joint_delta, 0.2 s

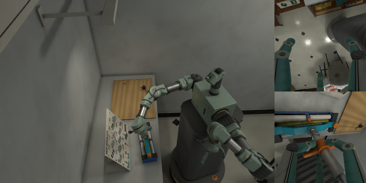R joints 99 -4 -114 54 -117 135 -50, 518 -57 206, -31 -40 -86, -52 -69 51, 34, tips 0 -22 144, 25 12 145, -23 10 145. L joints 152 76 -108 130 -109 146 -89, 253 361 403, 0 0 -100, 0 -100 0, 142, tips 0 82 147, 71 -41 147, -71 -41 147. Torso joints 377. Base. Camera 795 893 1624, -17 -68 -71, -95 30 -6

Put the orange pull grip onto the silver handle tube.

R474487487477496490498485t500500500i492498497m508499497 L500499501500501499501500 B500500500
